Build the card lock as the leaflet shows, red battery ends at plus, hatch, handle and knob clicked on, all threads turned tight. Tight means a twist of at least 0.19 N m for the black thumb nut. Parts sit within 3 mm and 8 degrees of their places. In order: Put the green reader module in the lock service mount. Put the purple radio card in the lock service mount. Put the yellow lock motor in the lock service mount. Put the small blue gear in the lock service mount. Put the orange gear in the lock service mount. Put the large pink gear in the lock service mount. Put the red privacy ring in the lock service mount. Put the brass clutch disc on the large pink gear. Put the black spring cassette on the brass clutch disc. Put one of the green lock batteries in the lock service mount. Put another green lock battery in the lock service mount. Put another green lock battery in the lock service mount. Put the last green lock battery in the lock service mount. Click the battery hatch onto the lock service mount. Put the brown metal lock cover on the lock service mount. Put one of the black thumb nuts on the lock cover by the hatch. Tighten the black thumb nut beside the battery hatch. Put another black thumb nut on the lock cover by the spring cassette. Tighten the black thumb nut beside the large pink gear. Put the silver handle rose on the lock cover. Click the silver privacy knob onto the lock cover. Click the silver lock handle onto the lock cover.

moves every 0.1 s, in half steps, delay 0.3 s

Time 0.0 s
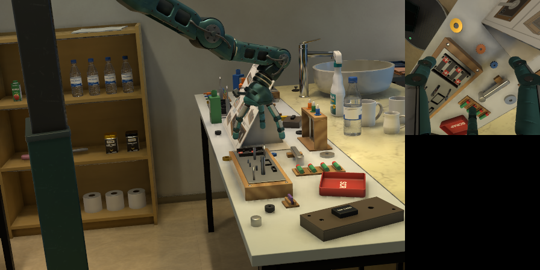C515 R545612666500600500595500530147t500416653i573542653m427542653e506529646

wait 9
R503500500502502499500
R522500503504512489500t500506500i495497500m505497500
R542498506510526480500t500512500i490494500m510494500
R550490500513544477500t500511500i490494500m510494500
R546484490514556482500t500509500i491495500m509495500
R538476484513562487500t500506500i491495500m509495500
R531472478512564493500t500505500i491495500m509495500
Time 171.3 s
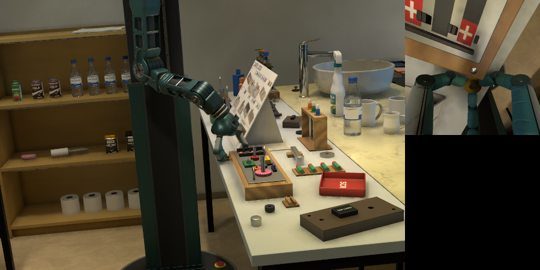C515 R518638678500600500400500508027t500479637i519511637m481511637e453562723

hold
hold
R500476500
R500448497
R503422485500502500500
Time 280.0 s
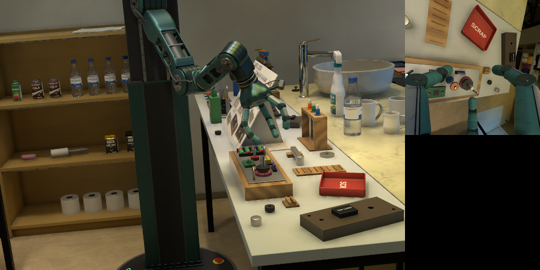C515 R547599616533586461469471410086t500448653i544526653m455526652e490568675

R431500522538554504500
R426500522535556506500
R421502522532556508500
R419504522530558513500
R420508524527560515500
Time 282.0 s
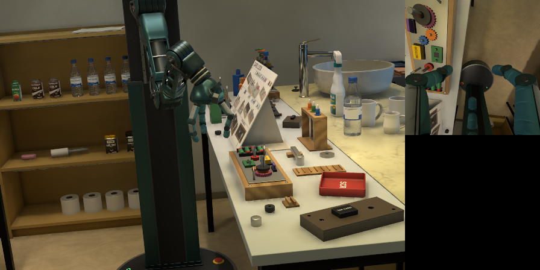C515 R503600628499600500403499526086t500448653i544526653m455526652e471580684

R500456500e500456500
R500446500e500452497
R500444500e501452494
R500450500e500454497
R500458500e500456500
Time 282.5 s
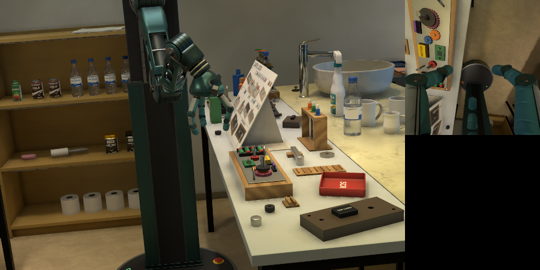C515 R503593628499600500403499526086t500448653i544526653m455526652e471575684

R500456500e500456500
R500456500e500458500
R500458500e500458500
R500460500e498458501
R500464500e498458504
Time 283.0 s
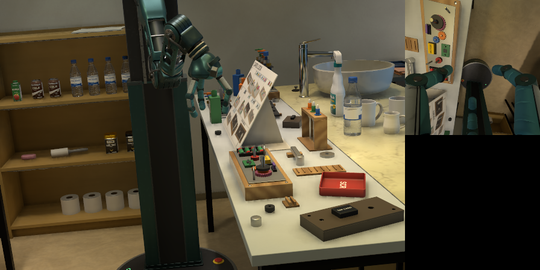C515 R503581628499600500403499526086t500448653i544526653m455526652e471563683

R500472500e498462507
hold
hold
hold
hold
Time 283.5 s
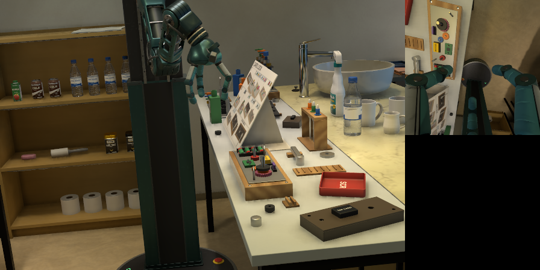C515 R503572628499600500403499526086t500448653i544526653m455526652e471552684

hold
B501500500
B509500500
B524500500
B540500500
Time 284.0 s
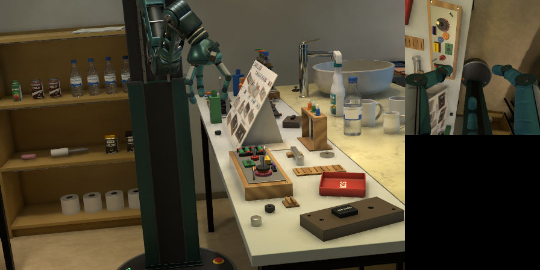C515 R503572628499600500403499526086t500448653i544526653m455526652e471552684

B551500500
B553500500
B548500500
B535500500
B518500500
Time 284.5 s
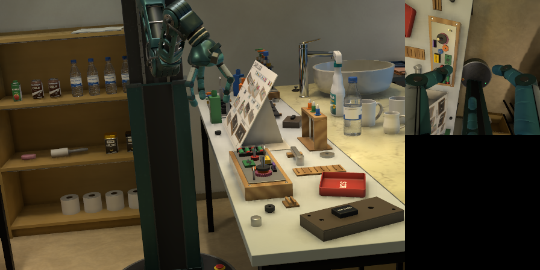C515 R504572612499600500403499526086t500448653i544526653m455526652e472552670

B504500503
B500500508
B502500516
B504500523
R503504490 B506500531
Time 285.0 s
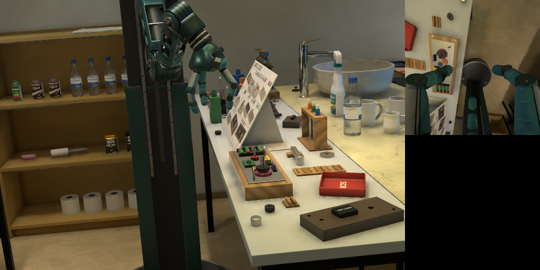C515 R505572599499600501403499525086t500448653i544526653m455526652e473552655

B508500537
B509500544
B509500550
R501498504 B510501556
B512501561
